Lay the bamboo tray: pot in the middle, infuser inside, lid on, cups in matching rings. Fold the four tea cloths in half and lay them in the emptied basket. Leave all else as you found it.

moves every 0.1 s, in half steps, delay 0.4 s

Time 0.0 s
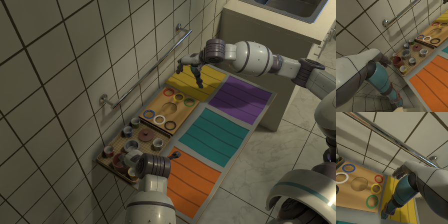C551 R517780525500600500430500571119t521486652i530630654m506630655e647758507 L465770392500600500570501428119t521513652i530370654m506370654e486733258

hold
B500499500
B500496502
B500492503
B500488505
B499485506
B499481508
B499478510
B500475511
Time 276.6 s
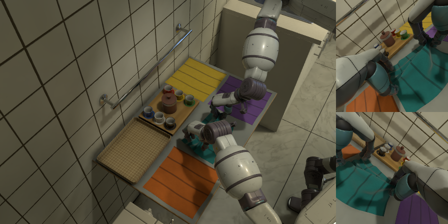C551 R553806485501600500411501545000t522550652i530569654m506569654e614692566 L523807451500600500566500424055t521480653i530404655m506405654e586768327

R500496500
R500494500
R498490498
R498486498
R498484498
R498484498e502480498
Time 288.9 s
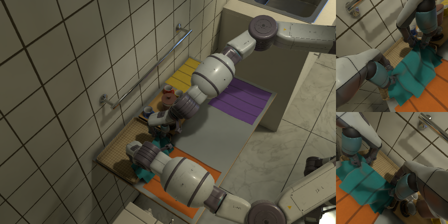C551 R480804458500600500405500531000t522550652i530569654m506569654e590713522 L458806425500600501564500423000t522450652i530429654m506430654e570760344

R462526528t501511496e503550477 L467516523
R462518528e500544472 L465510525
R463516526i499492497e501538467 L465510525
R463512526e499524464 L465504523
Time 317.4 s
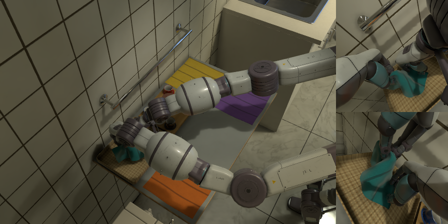C551 R453816458500600501401500513035t522531653i530586654m506586654e589738483 L442791440500600500568501427000t522450652i530430654m506433654e558752369

R500504502
Rt500498501
R500504500i500500501
Rt499497500
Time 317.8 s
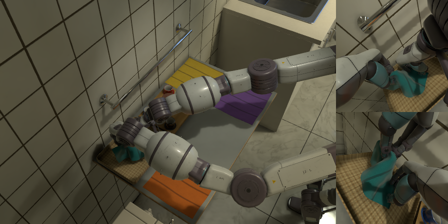C551 R454816458500600501401500513034t521531653i530586654m506586654e589738485 L443791440500600500568501427000t522450652i530430654m506433654e558752369

R500504502
hold
Rt500498500
R500504500
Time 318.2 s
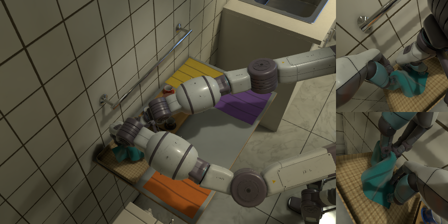C551 R454815458500600500401500513034t521532654i530586655m506586654e589738485 L442791440500600500568500427000t522450652i530430654m506433654e558752369

Ri500501499
hold
hold
Rt500499500
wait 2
R502502500 L504500497
R504504497 L507500493
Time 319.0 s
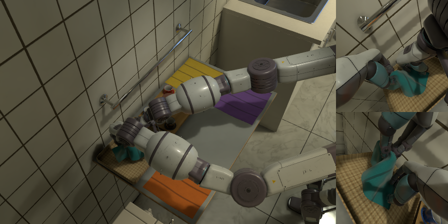C551 R454816458500600500401500513036t521530653i530586654m506586654e589738486 L442791440500600500568500427000t522450652i530430654m506433654e558752369

R508504497t501500500 L510502488
R511504494t501502500 L516502485498500498500
R511504494500502500500t501506499i500497500m500498500 L520502485
R513504492t501506499 L520500485
R513504494 L517500481500500498500
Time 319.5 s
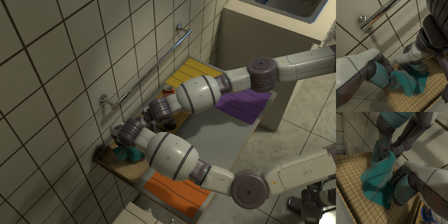C551 R455816458500600500401500513035t521530653i530586654m506586654e589739487 L443791439500600500568501427000t522450652i530430654m506433654e558752368

R513504494t500501500m500499500 L518500483
R513504494t500499501 L518502483497500496500m500504498
R513504494498502498500t500498501 L518502483
R509504495 L514500488
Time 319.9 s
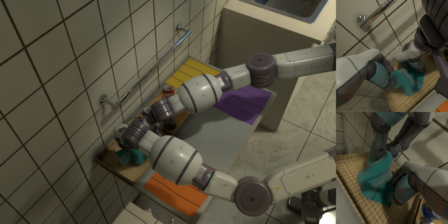C551 R457816457500600501401499514028t522536652i530584654m506584654e589740494 L448791436500600499568499427000t522450652i530430654m506433654e560754362

R507504495m500499500 L511502490500500498500
R506504497t500498500 L505500493
R504504497500500500500 L503502495
hold
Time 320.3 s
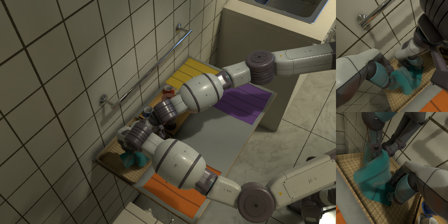C551 R460816455500600500401500515026t522536652i530583654m506584654e589740499 L452791432502600498568497427000t522450652i530430654m506433654e562755357

R500504500i500501500
Rt500498501
hold
hold
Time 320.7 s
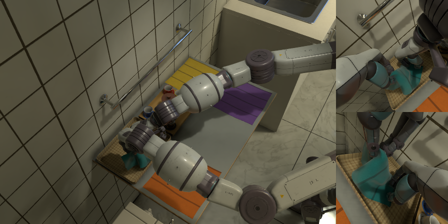C551 R461816455499600500401500515027t522536652i530583654m506583654e590740501 L453791431502600498568497427000t522450652i530430654m506433654e563756355

R500506502 L498502502498500500500
R503506504502502500500 L496504503498500498500
R505506509502504500500 L494510503498500498500
R508508515500506500500 L492514503498500498500
R511508519500506500500 L489516506498500498500
R511508521500508500500 L487516506498500498500
R509508519500508498500 L487518508498500498500
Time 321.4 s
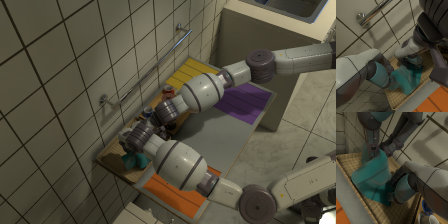C551 R461816455500600500401500516027t522536653i530584654m506583654e590740501 L453792431503600497568496427000t522450652i530430654m506433654e563755356

R509508517502506498500 L487518508
R507508517502506500500 L487518506
R505508518500506500500 L487516508
R504508516500506500500 L485516510
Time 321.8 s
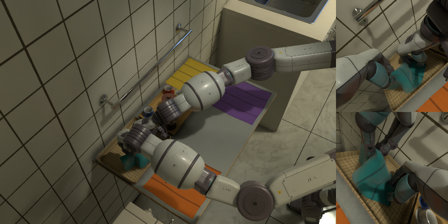C551 R463816458499600500402499520027t523536653i530584654m506583654e590740507 L451795432504600495568494427000t522450652i530430654m506433654e562755359

R504508516500506500500 L485516510
R504508516502506500500 L487516506
R504510516502506500500 L487514508
R502510512 L489512506
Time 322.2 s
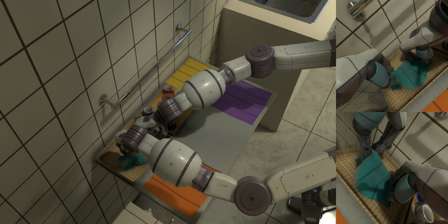C551 R465816461500600500403500525027t523536653i530584654m506583654e591740510 L448798433505600495568493427000t522450652i530430654m506433654e561755364

R502510512500502500500 L491510505
R501510510500502500500t498498500 L492510503
L495506505
R501510504502502500500 L496504503
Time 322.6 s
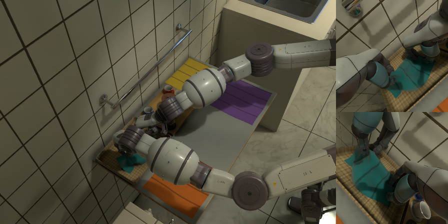C551 R466816464500600500404500529027t523536653i530584654m506583654e591740512 L446802435505600495568493427000t522450652i530430654m506433654e559755368

hold
hold
hold
hold
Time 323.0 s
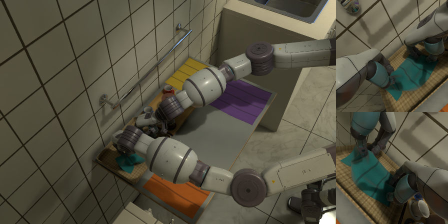C551 R466816465500600500405500530027t523535653i530584654m506583654e591740513 L444803436505600495568493427000t522450652i530430654m506433654e559755370

hold
L498504500
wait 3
L496502503
R499510504 L493502505
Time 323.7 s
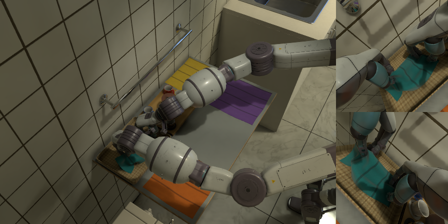C551 R466816465500600500405500531028t523535653i530584654m506583654e591740513 L444803436504600495568493427000t522450652i530430654m506433654e559755371

R499510506500502500500 L489502508
R497510507 L485502508
R497510507500502500500 L483504511500500502500
R497510509 L484504513
R495510509500502500500 L484506513
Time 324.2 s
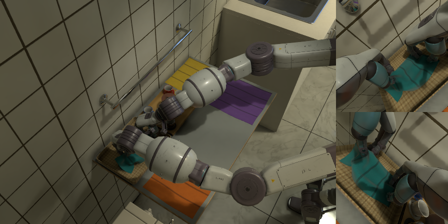C551 R466816466500600501405500531028t523535653i530584654m506582654e591740513 L443804437505600495568493427000t522450652i530430654m506433654e558755372

R495510509 L483506511502500502500
R495512509500504500500 L484508513
R495512509 L483508511502500502500
R495512509500502500500 L483508509503500504500
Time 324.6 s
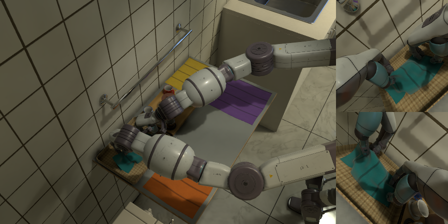C551 R466816466500600500405500532029t523534653i530584654m506582654e591740513 L441804439504600495568494427000t522450652i530430654m506433654e557753376

R497512509500502500500 L485510508
R497512507502504500500 L489508508500500502500
R497512507 L491506507500500502500
R497512507 L492506503
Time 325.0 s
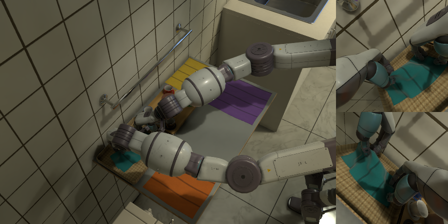C551 R465816468500600500406500534029t522533653i530584654m506582654e591740512 L437805441503600497568496427000t522450652i530430654m506433654e556751382

L494504503
hold
hold
L498504500
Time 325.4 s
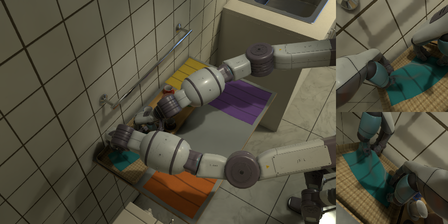C551 R464816469500600500407500536029t522533653i530584654m506582654e591740511 L435806443502600498568497427000t522450652i530430654m506433654e555750385

hold
hold
hold
R499510504 L496504501502500500500
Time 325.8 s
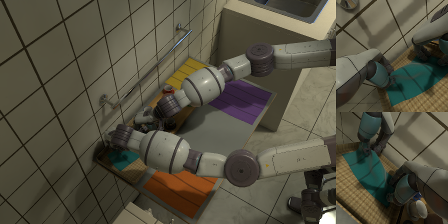C551 R464816469500600500407500536029t522533653i530584654m506582654e591740511 L434806443501600498568498427000t522450652i530430654m506433654e555750386

L496508503
R499510506500502502500 L496512503502500502500
R501510508 L496516503502500502500
R501510508 L496518503502500502500
R501510506500502500500 L497516505502500502500
